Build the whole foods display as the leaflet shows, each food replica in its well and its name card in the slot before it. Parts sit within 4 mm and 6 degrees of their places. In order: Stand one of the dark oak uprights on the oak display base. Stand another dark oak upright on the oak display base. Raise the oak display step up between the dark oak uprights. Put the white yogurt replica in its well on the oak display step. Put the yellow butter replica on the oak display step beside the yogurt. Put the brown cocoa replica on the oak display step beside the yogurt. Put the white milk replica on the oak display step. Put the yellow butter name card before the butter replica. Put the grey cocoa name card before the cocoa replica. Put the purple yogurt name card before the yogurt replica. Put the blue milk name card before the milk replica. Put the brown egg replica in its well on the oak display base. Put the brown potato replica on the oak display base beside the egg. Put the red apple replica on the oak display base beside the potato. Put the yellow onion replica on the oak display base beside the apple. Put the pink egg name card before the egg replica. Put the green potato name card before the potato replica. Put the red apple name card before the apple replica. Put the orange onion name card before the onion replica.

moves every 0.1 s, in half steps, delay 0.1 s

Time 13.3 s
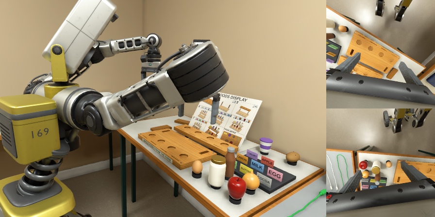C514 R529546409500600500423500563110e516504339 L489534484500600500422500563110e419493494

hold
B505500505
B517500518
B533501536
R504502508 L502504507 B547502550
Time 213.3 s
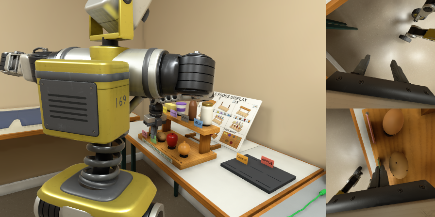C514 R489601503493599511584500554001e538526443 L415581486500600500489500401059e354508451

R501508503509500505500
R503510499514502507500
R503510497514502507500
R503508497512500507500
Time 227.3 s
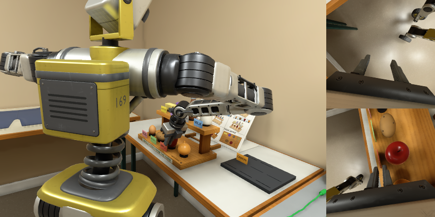C514 R508596474475588540584500554012e580529413 L415581486500600500489500401059e354508451

R551414483
R559408484498500499500
R563408485
R567410487e528444442
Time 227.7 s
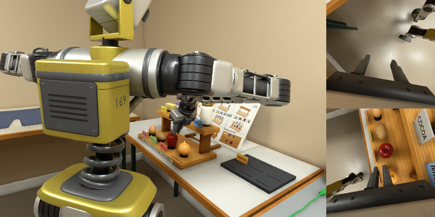C514 R518578470475588539584500554012e587519404 L415581486500600500489500401059e354508451

R571414486498500499500e526452437
R581422483e518466434
R590434482498500499500e518474430
R599452480498500499500e512484428
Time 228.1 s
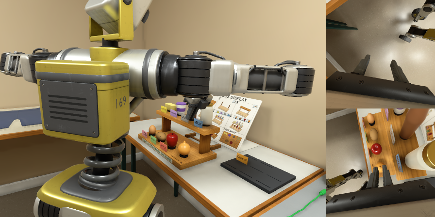C514 R533560467475589538584500554012e592510390 L415581486500600500489500401059e354508451

R604470479e507494430
R608490479499500497500
R611508477499500497500
R606530478
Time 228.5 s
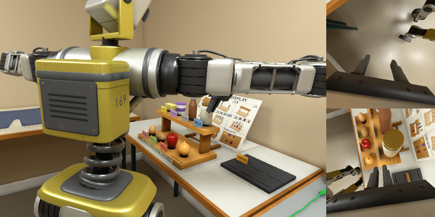C514 R555553463476589538584500554012e594508375 L415581486500600500489500401059e354507451

R601548480498500499500
R592564481
R583576484499500497500
R574586485499500497500
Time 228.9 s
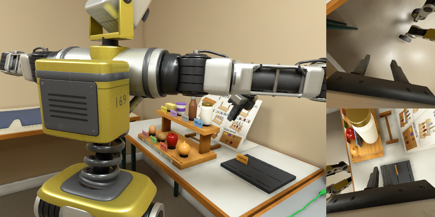C514 R577562459476590537584500554012e594509366 L415581486500600500489500401059e354508451

R567592487
R562596489498500499500
R554598492
R539592498499500497500
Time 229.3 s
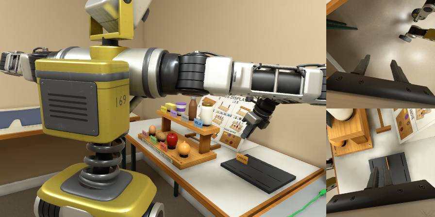C514 R591581456476590536584501554012e594512367 L415581486500600500489500401059e354508451

R523580502
R509548504
R504516501
hold
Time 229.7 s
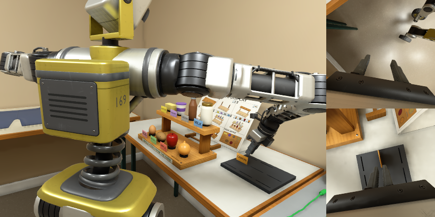C514 R597597456477591535584500554012e594517373 L415581486500600500489500401059e354508451

hold
R500500500
R499504502500500500510e500494504
R495518507
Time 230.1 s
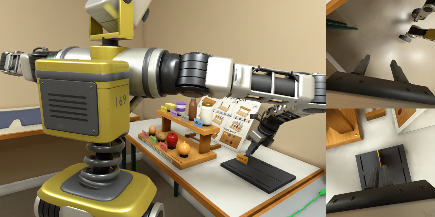C514 R597597456477591535584500554012e594517373 L415581486500600500489500401059e354508451

R490532515
R489540517
R490538515
R495522509502502501500
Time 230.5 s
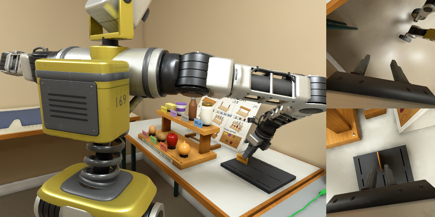C514 R596603458477591535584500554022e593518377 L415581486500600500489500401059e354507451

hold
hold
R500500500
R500500500500500500478
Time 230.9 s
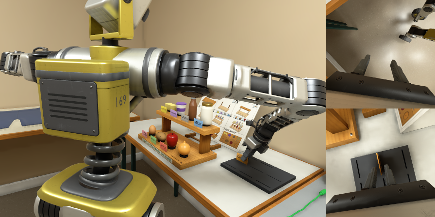C514 R595606459477590536584500554022e593520379 L415581486500600500489500401059e354507451

hold
R500500500
hold
hold
hold
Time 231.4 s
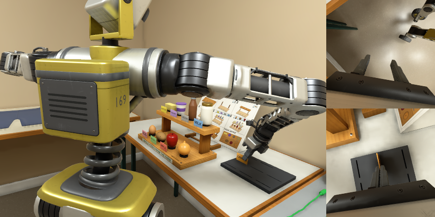C514 R595606459477590536584500554001e593520379 L415581486500600500489500401059e354507451

R500476500
R500450496
R501434479
R496438460498500499500
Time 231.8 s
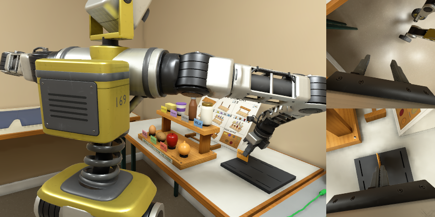C514 R595599459477590536584500554001e594518377 L415581486500600500489500401059e354507451

R468456449496500499500
R432476447496498499500
R407490459496498499500
R393494473496500499500
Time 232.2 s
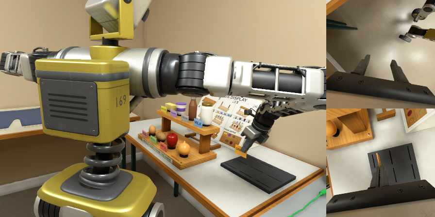C514 R586591448478591534584500554001e594512364 L415581486500600500489500401059e354507451

R386498485496500499500
R386500490494500498500
R386502491494500498500
R387500494496500499500
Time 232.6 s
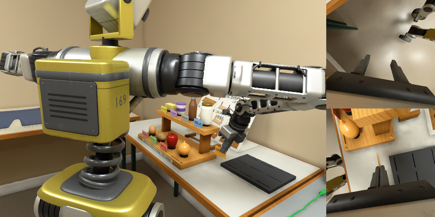C514 R562590445480593531584500554001e593512363 L415581486500600500489500401059e354507451

R386500496496500499500e502518556
R386500498496500499500e501520573
R386502502496500499500e494526590
R390502508496502499500
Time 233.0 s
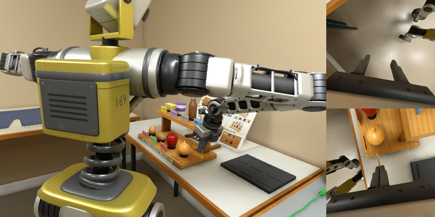C514 R538591444482594529584500554001e594516374 L415581486500600500489500401059e354508451

R407502531496502499500
R430508551496500499500
R460530549496500499500
R486544533
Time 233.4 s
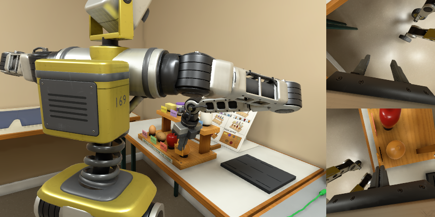C514 R520592451483595526584500554001e589523396 L415581486500600500489500401059e354508451

R499534515
R502512505
hold
hold
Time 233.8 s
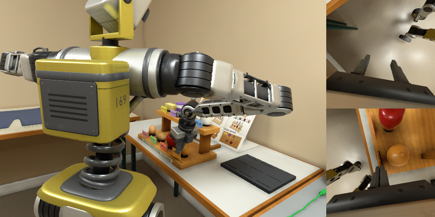C514 R519598454484595526584500554001e586527401 L415581486500600500489500401059e354508451

R504504501
R506510502502500501500
R504512501
R499508502
R498504506
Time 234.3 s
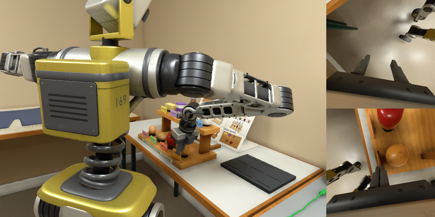C514 R520599455483595527584500554001e586528400 L415581486500600500489500401059e354508451

R496502509
R496500511
R496500511
R496500509
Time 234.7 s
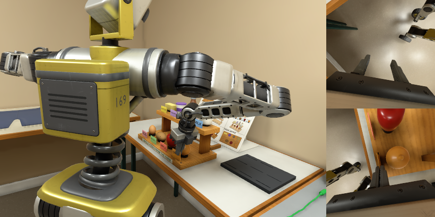C514 R519600456483595527584500554001e586528402 L415581486500600500489500401059e354508451

R496500509
R497500507500500500500
R499502504
hold
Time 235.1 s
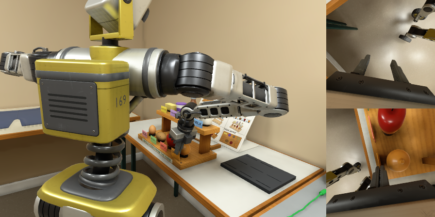C514 R518600458483595526584500554001e585528404 L415581486500600500489500401059e354508451

hold
hold
R499504502
R498506506502500501500
R499508502507500505500
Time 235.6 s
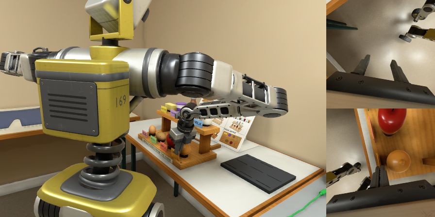C514 R518600458483595526584500554001e585529404 L415581486500600500489500401059e354508451

R501510498514500507500
R503512497516500508500
R503508497512500509500
R503504499
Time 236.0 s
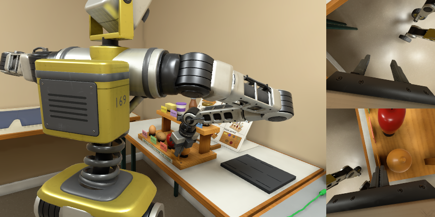C514 R518602458478591535584500554001e586530399 L415581486500600500489500401059e354508451

R500502500502500501500
hold
hold
R500502500500500500511
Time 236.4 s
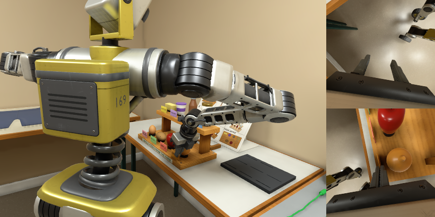C514 R518603457477590536584500554001e587531397 L415581486500600500489500401059e354508451

hold
hold
R500500500
hold
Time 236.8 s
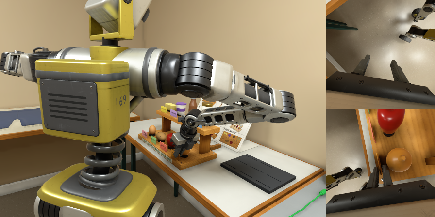C514 R519603457477590536584500554012e587531397 L415581486500600500489500401059e354508451

hold
R505478491e508480495
R510456485
R509444486
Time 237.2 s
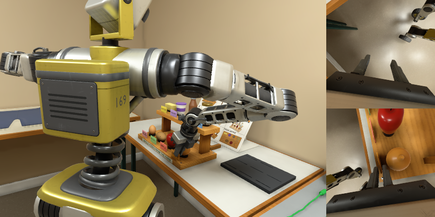C514 R519600456477590536584500554012e587529397 L415581486500600500489500401059e354508451

R501446496498496499500
R489450517497486497500
R478454535493474495500
R474462541491466495500
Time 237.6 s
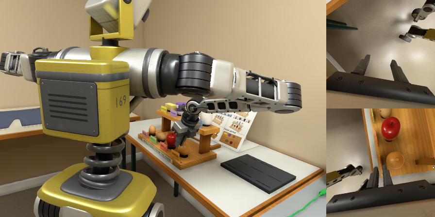C514 R519589458476591533580500560012e589523396 L415581486500600500489500401059e354508451

R475468540492462493500
R478470537495462492500
R478472535495464492500
R478474537495464492500
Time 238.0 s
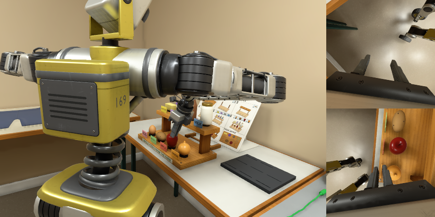C514 R513582466473594521561500579012e585519408 L415581486500600500489500401059e354508451

R478472537495462492500
R478472537495462492500
R478474537495464490500
R479474539497464490500
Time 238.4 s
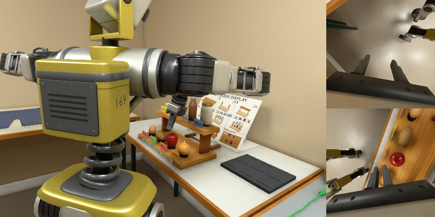C514 R509576473475596510538500593012e578516420 L415581486500600500489500401059e354508451

R479474539497464490500
R481474540500462489500e453478546
R479474539500462489500e452472544
R479474539500464489500e451476539
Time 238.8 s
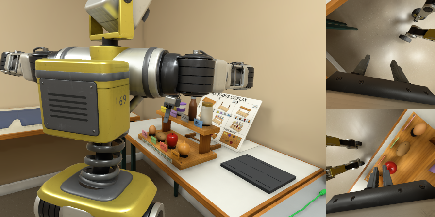C514 R504570482481598502511500599012e568512430 L415581486500600500489500401059e354507451

R481474540500464489500
R481472540502464490500
R481472540502464490500
R478472541504462491500
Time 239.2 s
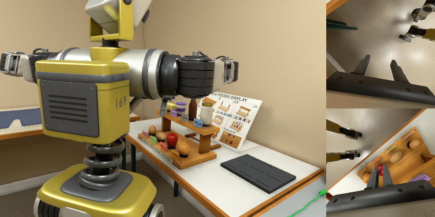C514 R500565490488599498484500599012e557508438 L415581486500600500489500401059e354508451

R480474542504462489500
R480474542504464489500
R480474542504464491500
R477470545505470493500
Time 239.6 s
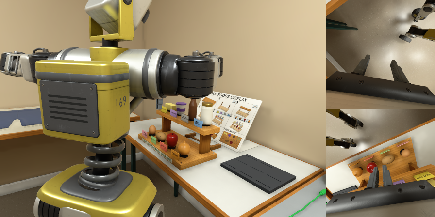C514 R495559499496600498458500591012e545504444 L415581486500600500489500401059e354508451

R476470547504478495500
R484480530503488497500
hold
R502500501
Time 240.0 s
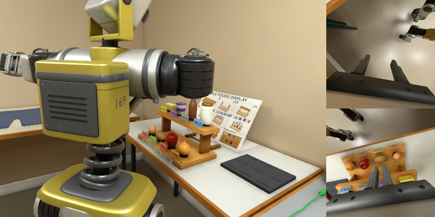C514 R491554506500600500446500584012e533501447 L415581486500600500489500401059e354508451

hold
hold
hold
hold
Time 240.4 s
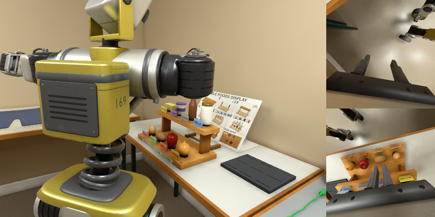C514 R492554506500600500446500584012e533501447 L415581486500600500489500401059e354508451

hold
hold
hold
hold
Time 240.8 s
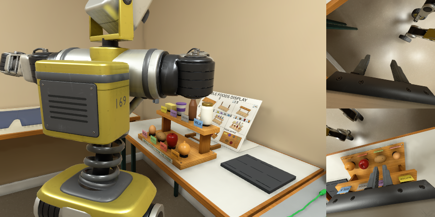C514 R492554506500600500446500584012e533501447 L415581486500600500489500401059e354508451

done
